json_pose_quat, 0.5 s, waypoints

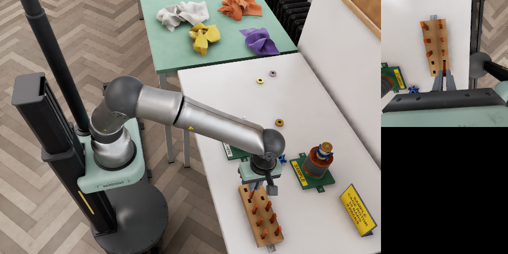R 461 -327 130, 0 0 -100, -100 3 0, 7. Base. Camera 176 -701 976, 14 60 -79, 97 -23 0
{"arm": {"position": [0.461, -0.327, 0.130], "rotation": [0.002, 0.698, -0.716, 0.001], "gripper": 0.007}, "base": [0.000, 0.000, 0.000]}

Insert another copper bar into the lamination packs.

{"arm": {"position": [0.474, -0.234, 0.214], "rotation": [-0.001, 0.594, -0.804, 0.001], "gripper": 0.000}}
